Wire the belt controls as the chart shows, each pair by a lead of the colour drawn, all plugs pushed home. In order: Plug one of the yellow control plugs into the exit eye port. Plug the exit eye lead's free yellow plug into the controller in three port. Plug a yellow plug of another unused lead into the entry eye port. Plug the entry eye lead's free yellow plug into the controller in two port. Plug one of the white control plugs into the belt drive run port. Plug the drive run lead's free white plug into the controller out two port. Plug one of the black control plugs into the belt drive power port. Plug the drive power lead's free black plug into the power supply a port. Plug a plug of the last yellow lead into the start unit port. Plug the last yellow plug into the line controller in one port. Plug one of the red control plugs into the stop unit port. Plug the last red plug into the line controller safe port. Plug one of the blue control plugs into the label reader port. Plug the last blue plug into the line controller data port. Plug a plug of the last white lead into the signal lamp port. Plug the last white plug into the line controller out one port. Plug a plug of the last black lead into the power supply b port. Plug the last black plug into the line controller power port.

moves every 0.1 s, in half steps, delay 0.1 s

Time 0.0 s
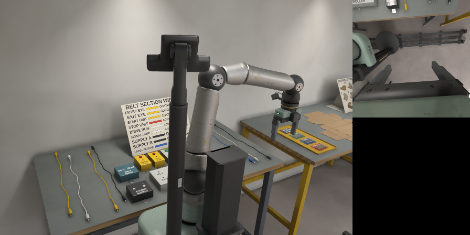C523 R618638537500600500587500550110e533568509

hold
B500503500
B500510500
B500520500
B500530500
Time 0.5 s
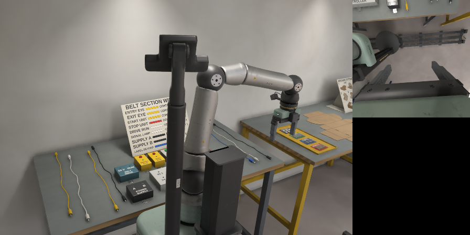C523 R614638535500600500587500550110e529568506

B501539500
B501547500
B500553500
B500559500
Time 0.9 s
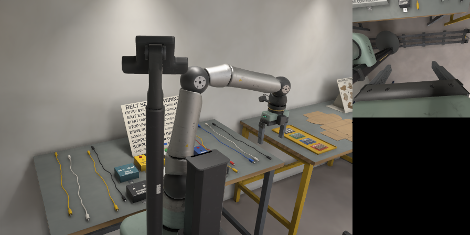C523 R597638525500600500587500550110e511568497

B501563500
B501565500
B500566500
B501566500
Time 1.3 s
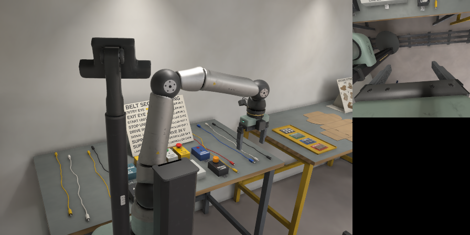C523 R571638511500600500587500550110e486568482

B501564500
B500560500
B501555500
B501549500
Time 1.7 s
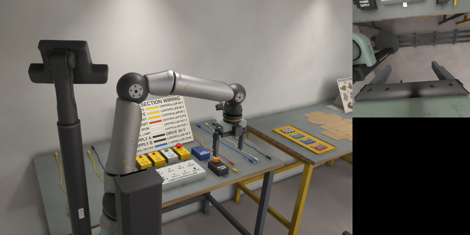C523 R547638498500600500587500550110e462568469

B500541500
B500533500
B500524500
B501515500
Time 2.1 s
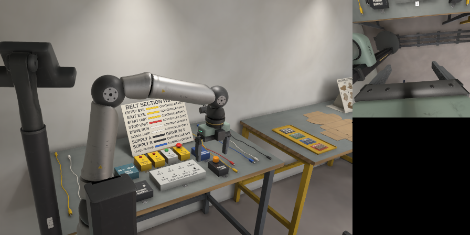C523 R534638490500600500587500550110e449568461

hold
hold
hold
hold
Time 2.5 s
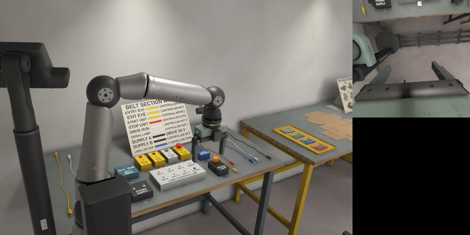C523 R533638490500600500587500550110e448568461

hold
hold
R497488512500500500460
R492476529500498498460
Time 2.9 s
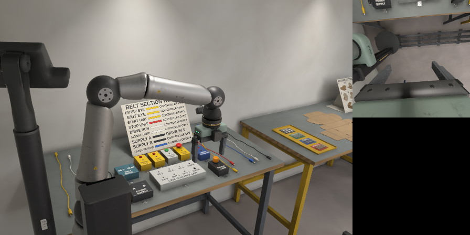C523 R533637491500600500587500550102e448568461

R481476565500488494460
R472482598501476492464
R468490620501466488500
R468498624503460482500
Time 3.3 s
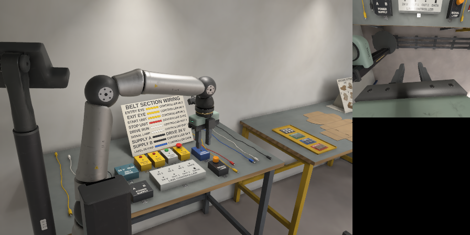C523 R527633510506600501577495564036e446568464

R466502624506454480500
R464504628508448481500
R466508630512444481500
R466508628514444479500
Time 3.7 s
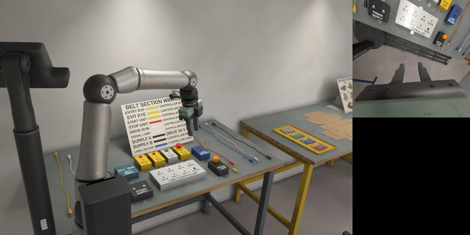C523 R519634539519598512545481587036e443570470

R466512630516444481500
R464516630517444485500e493514542
R466522628519446487500
R466526626519450489500
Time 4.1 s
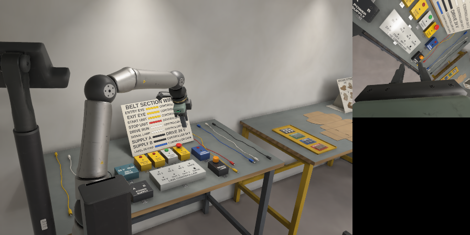C523 R511638567521592532502467594036e442573479

R471532610515462493500
R477538588512472495500
R485540557508484497500
R494536530504494498500
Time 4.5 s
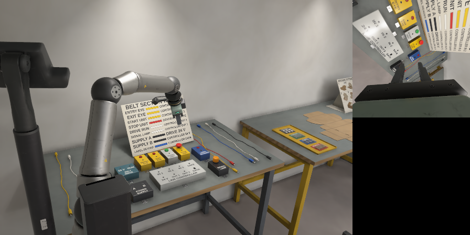C523 R506646587517588544480460589036e444578489

R499524512502498500500
R500512504
R502504500
hold
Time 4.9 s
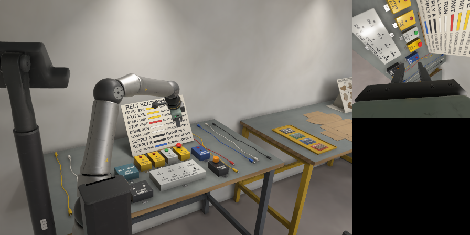C523 R505649589516588544479459589036e444579491

hold
hold
R486488497
R468478493500498498500
R432484495500496494500
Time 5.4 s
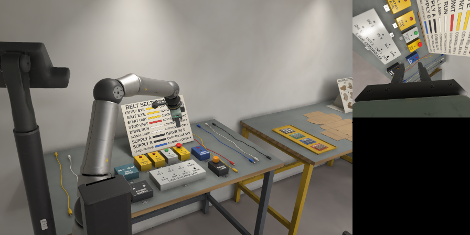C523 R503647589516588545479459589036e443577488

R398500500499494488500
R379512506497490482500e436488473
R376520514498484478500
R376526522498480474500
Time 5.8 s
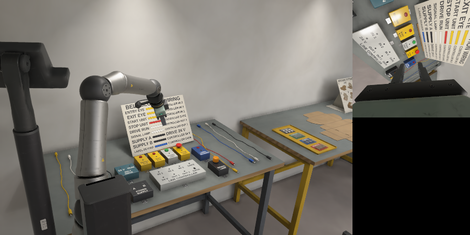C523 R481648589523586545468463587036e430574482

R380530525498476472500
R379534530500470472500
R379536534500464472500
R379536534502458472500
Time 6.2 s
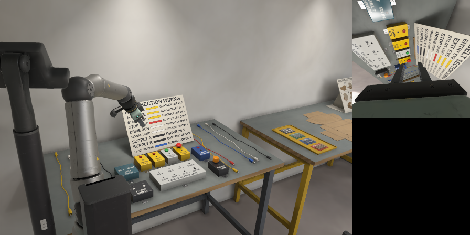C523 R453655595531581551444472578036e417577482

R379540538506452474500
R380542541508446477500
R382546543508442479500
R384548545510438481500
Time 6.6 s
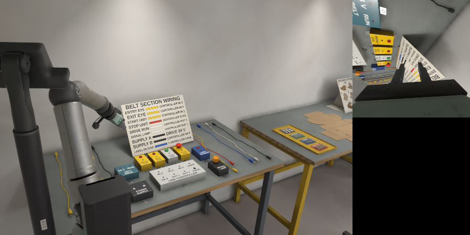C523 R426664604523573565414484549036e408581486

R388552547511434483500
R392556548511434487500
R396562548511434491500
R402572548511434493500
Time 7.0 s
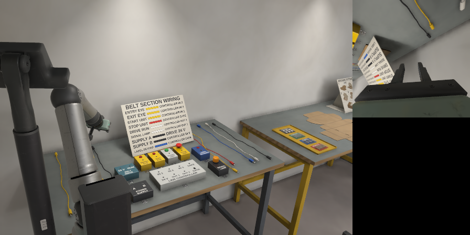C523 R401676614497566575400494501036e411587498

R412580547509438493500
R431582539506450496500
R454580528506462500500
R477564516504478500500
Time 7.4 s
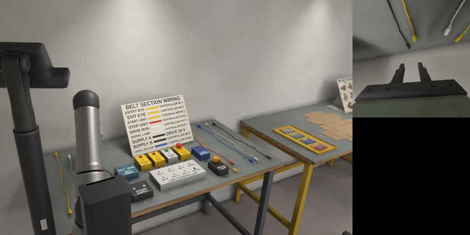C523 R383694623468562571408500460036e422601516

R493548507502492500500
R500528502
R502514502
hold
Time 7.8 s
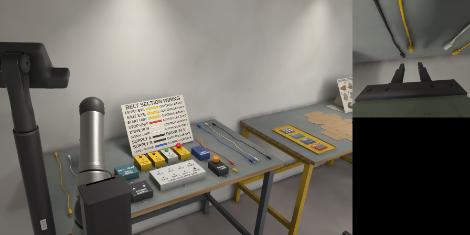C523 R381704624464561570411500454036e421606519

hold
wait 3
R502500500
hold
hold
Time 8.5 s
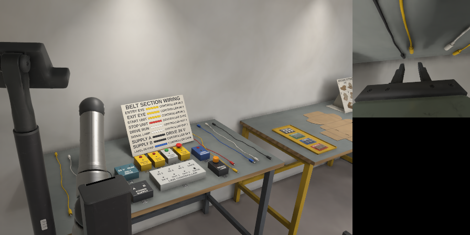C523 R381704625464561570411500454036e421606519

hold
R496522502500500500490
R494544504
R494548504
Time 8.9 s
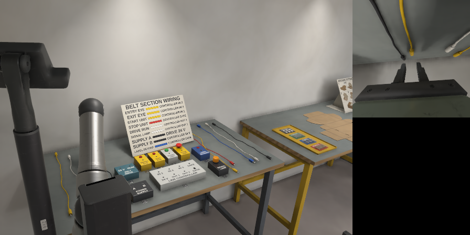C523 R380709625463561570411500454026e418609521

R498536500
R498526500
R500518500
R500508500
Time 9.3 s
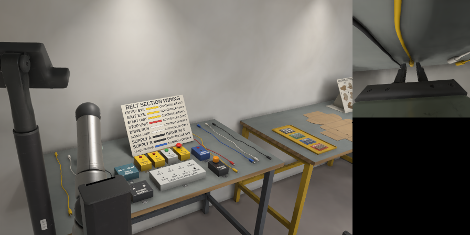C523 R380715625464561570411500454026e415613523

hold
hold
hold
R500500500500498500474
hold
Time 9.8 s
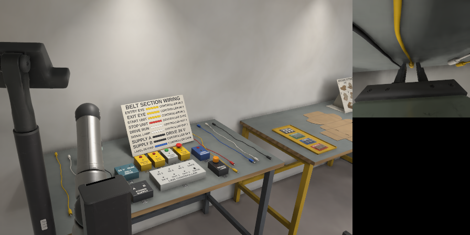C523 R380715625463561570411500454025e416614523

hold
hold
R502490498e512492499
R506474498498502500500
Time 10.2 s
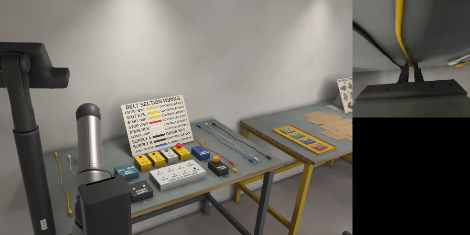C523 R380715625463561570412500453013e417613523

R524456496492514497500
R551444490483530493500
R573444488473544492500
R583458487467552491500
